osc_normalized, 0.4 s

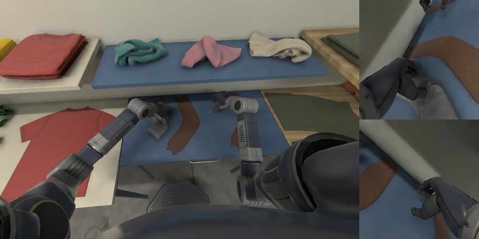R 520 -292 873, 20 2 -98, 98 7 20, 45, tips 15 17 125, 21 77 126, 4 77 125, -13 77 121, -28 79 109. L 506 -3 833, 0 -1 -100, -70 72 -1, 47, tips 15 -16 124, 21 -78 125, 4 -78 125, -12 -78 121, -28 -81 110. Base. Head -10 58. Camera 101 -13 1464, 52 -9 -85, -17 -99 0

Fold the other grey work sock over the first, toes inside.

[0.000, 0.000, 0.000, 0.000, 0.000, 0.000, 0.07, 0.000, 0.000, 0.000, 0.000, 0.000, 0.000, 0.000, 0.000, 0.000, 0.000, 0.000, 0.000, 0.000, 0.000, 0.000, -0.025, 0.030, 0.149, -0.105, -0.108, 0.001, 0.02, 0.000, 0.000, 0.000, 0.000, 0.000, 0.000, 0.000, 0.000, 0.000, 0.000, 0.000, 0.000, 0.000, 0.000, 0.000, 0.000, 0.000, 0.000, 0.000, 0.000]
